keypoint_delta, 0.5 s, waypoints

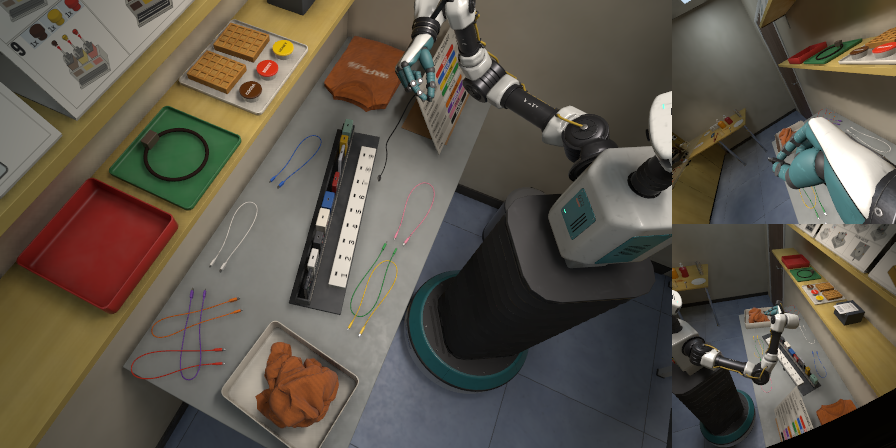R 223 747 717, 38 45 -81, -90 0 -43, 0, tips 17 38 124, 16 56 125, 7 44 67, -10 42 60, -21 41 54. Base. Camera 1352, 2 89 45, 100 -2 0

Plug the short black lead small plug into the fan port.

R517474468482561539482561539t500505498i500495498m500500498r500500499l500500499 B500500500
